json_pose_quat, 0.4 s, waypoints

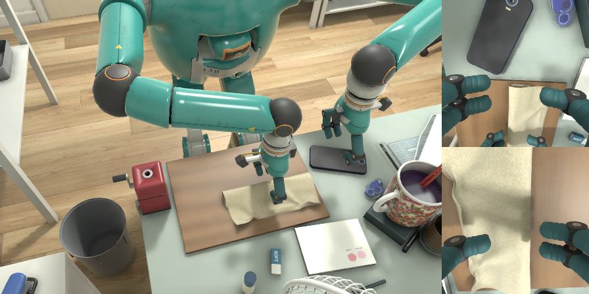R 520 2 37, 0 0 -100, -100 -2 0, 46, tips 0 -33 130, 12 31 130, -12 31 131. L 509 164 117, 0 0 -100, 100 1 0, 46, tips 0 32 130, 12 -31 130, -12 -31 130. Base. Camera 931 -219 767, -59 15 -79, 25 97 0
{"right": {"position": [0.520, 0.002, 0.037], "rotation": [0.001, 0.715, -0.699, -0.001], "gripper": 0.046, "thumb": [0.000, -0.033, 0.130], "index": [0.012, 0.031, 0.130], "middle": [-0.012, 0.031, 0.131]}, "left": {"position": [0.509, 0.164, 0.117], "rotation": [0.002, -0.702, -0.712, -0.001], "gripper": 0.046, "thumb": [0.000, 0.032, 0.130], "index": [0.012, -0.031, 0.130], "middle": [-0.012, -0.031, 0.130]}, "base": [0.000, 0.000, 0.000]}

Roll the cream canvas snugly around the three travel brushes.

{"right": {"position": [0.521, 0.002, 0.008], "index": [0.012, 0.030, 0.131], "middle": [-0.012, 0.031, 0.130]}, "left": {"position": [0.509, 0.164, 0.116]}}
